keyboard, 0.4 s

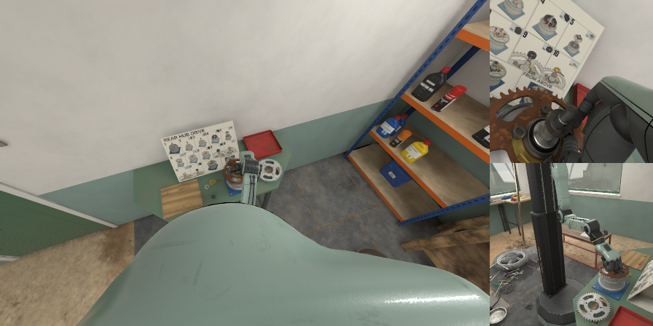R -5 850 512, -1 100 8, -7 -8 99, 5, tips 22 39 128, 24 74 131, 8 52 89, -13 48 80. Base. Head -14 58. Camera 993, 0 85 53, 100 0 0

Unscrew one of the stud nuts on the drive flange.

> f1 q1 x5 thumb 0 5 0 index 0 -5 -1
